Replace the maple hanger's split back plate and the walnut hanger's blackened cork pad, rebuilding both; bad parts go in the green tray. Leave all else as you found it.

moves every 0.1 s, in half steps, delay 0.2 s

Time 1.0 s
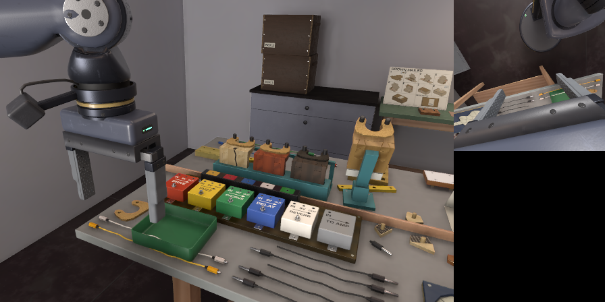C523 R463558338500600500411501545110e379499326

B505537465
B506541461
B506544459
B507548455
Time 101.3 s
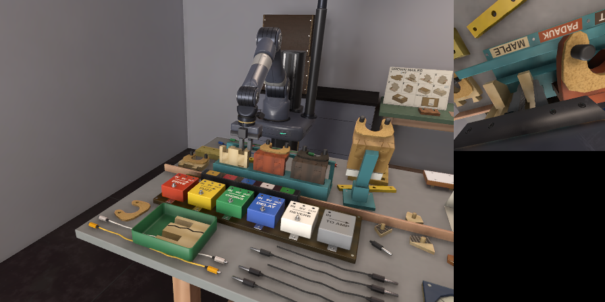C523 R518623527500600500590500456019e543518594

hold
R501498502
hold
hold
hold
R499498503500500500510
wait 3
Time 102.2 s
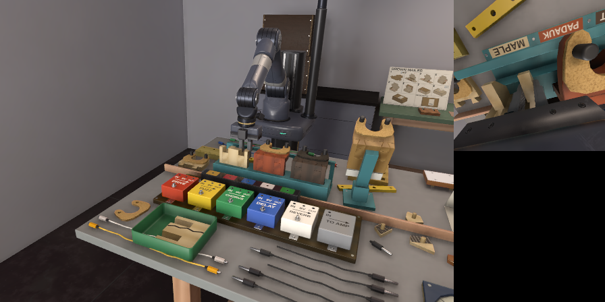C523 R518623527499600500590500457023e543519594

R501498502
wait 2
R501486504
R501470504
R501444502
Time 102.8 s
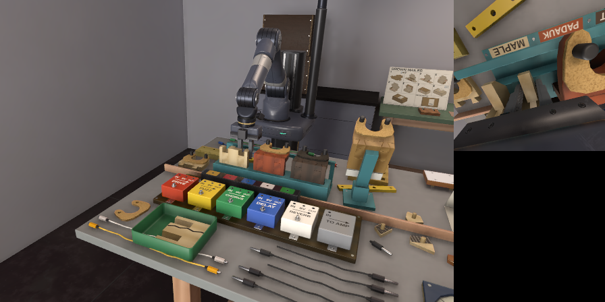C523 R518623527500600500590500456029e543519594

R499428503
R492436507500502500500
R482454510500508500519
R477474512499518498500
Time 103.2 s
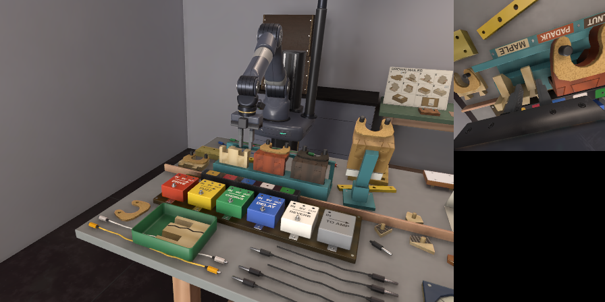C523 R518609527500600500590500456029e545513599

R471488514499528498500
R463498517500534500500
R456498521501538502500
R457498523500538500500
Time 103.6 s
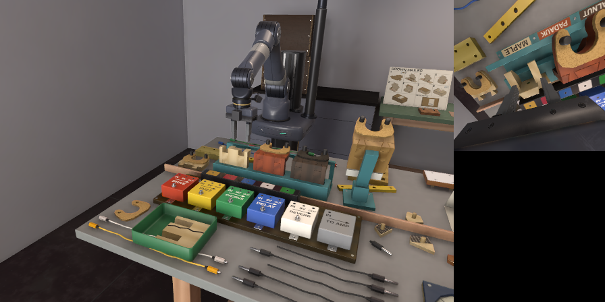C523 R511606530500600500580500440048e542512601

R455498524500538500500
R453498522500538500500
R455498522500536500500
R456498521500536500500
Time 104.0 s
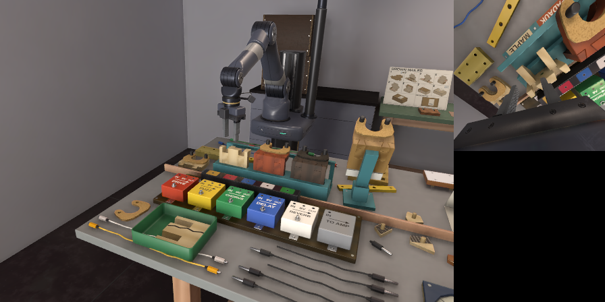C523 R501606535500600500559500419048e537512603

R455498524500538500500
R457500523500538500500
R456504521501538502500
R455514522501538502500
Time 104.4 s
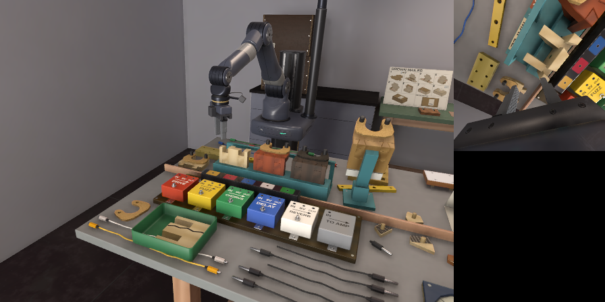C523 R491606539500600500534499406048e533513605

R455524524500536500500
R455534522500536500500
R455540522500538500500
R455548524500538500500
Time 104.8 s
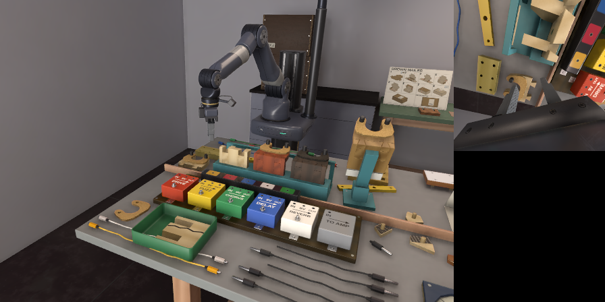C523 R481611543500600500506500400048e527516605

R455548522500536500500
R455546522500538500500
R458544520501536502500
R462540519501532502500
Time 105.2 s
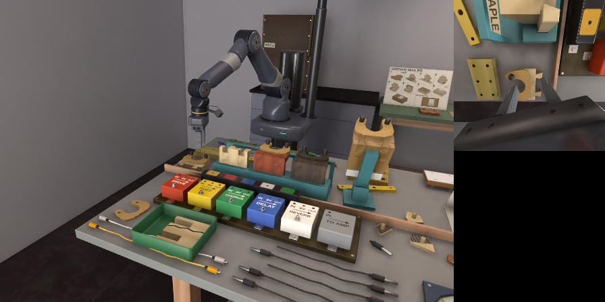C523 R471622548501600500477500403048e520523604

R470534517500526500500
R479522511498518501500
R488512508498510501500
R496504506500504500500
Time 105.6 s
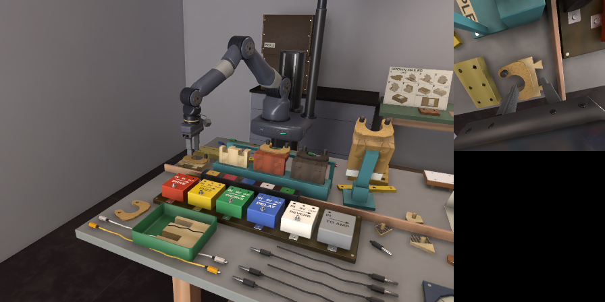C523 R465629551500600500459500409048e515527604

R499500503
hold
hold
hold
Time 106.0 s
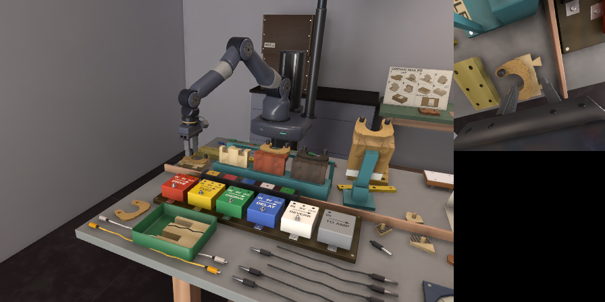C523 R463630551500600500457500410048e514528604

hold
R503498501
hold
R503498501
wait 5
R501510502
R501524502
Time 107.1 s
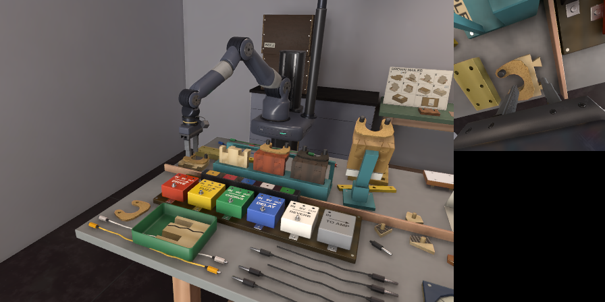C523 R464630551500600500457500410048e514528604

R501540502500502500500
R501546502
R499538503
R499526503
